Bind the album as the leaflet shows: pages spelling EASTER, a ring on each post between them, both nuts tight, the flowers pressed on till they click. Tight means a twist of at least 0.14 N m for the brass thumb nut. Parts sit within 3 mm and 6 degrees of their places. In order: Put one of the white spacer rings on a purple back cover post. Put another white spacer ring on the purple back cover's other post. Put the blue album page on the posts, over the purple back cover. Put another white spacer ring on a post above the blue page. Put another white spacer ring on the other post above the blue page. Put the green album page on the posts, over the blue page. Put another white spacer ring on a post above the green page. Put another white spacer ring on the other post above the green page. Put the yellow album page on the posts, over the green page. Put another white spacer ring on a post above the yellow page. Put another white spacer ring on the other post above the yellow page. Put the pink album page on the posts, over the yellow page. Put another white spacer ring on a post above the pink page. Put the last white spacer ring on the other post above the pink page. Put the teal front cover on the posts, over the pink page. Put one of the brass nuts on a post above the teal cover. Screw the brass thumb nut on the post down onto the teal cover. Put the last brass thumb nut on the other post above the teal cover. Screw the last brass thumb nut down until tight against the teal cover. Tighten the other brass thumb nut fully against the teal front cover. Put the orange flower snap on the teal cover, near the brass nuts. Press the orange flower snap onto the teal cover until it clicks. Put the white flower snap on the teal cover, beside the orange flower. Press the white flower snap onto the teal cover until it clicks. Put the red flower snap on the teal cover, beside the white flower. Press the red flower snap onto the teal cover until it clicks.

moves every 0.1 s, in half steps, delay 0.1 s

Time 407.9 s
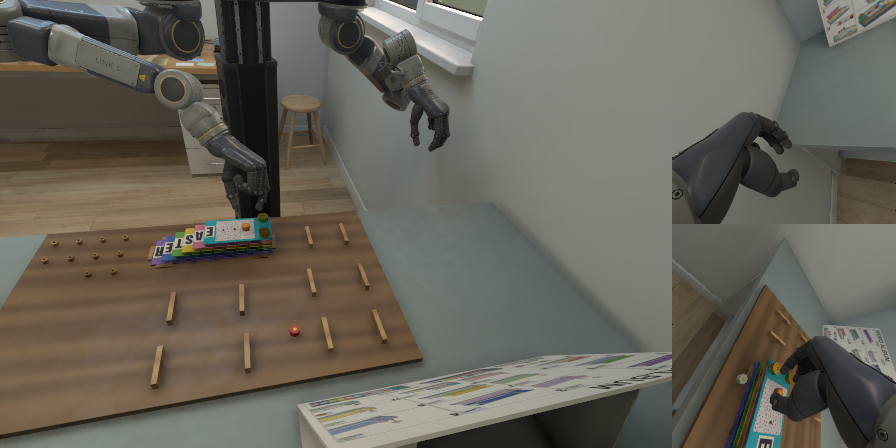C538 R467606394504593463600500510017t514525624i515570626m506543574r490540566l478539560e365534409 L569593454508599492426511567030t515476625i524431625m506431626r490460566l479461560e563588539

R495508515489466498500
R495510513489466498500
R494512511489468496500e503470503
R494524511491478496500e495516503
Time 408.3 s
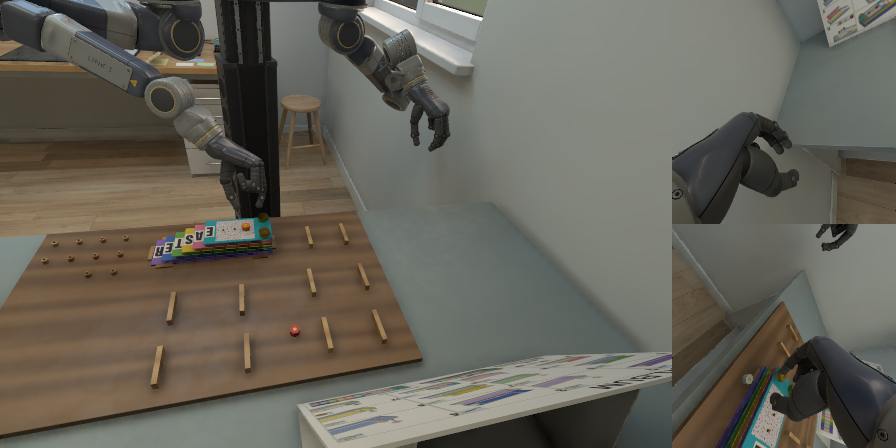C538 R467607396514590458595500531017t514525624i515570626m506543574r490540566l478539560e366527410 L569593454508599492426511567030t515476625i524431625m506431626r490460566l479461560e563588539

R496540511496488499500t500501500e487552499
R498538509e495548495
R499528504e499528494
R500516502
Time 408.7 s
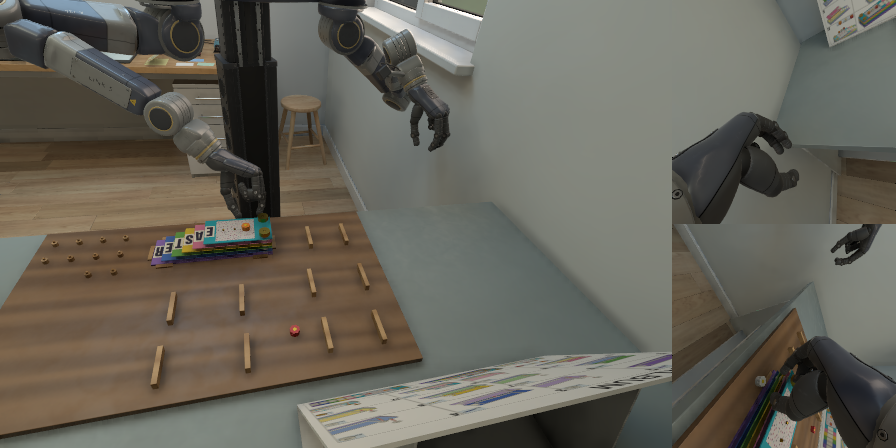C538 R466614398518588457592500539016t515526624i515570626m506543574r490540566l478539560e364534410 L568593454508599492426511567030t515476625i524431625m506431626r490460566l479461560e563588539

hold
L498500502
R498498502
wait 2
R500512502
